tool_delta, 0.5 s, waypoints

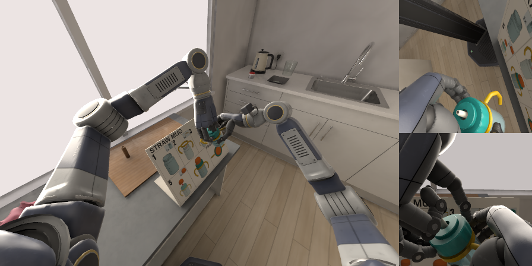R 66 363 413, -54 83 -14, -44 -13 89, 52, tips 16 14 124, 21 82 126, 4 82 125, -13 79 122, -27 76 109. L 42 326 399, 43 86 29, 16 -38 91, 52, tips 15 -13 124, 23 -79 125, 6 -80 125, -10 -43 56, -22 -42 51. Base. Head 10 40. Camera 628, 0 65 76, 100 0 0

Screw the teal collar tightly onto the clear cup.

R500500499500500500485t502542486i499475495m501486497r501496500l500500500 L499499501500500500485t501473495i499513498m500514497r500500500l500500500 B500500500 E499500
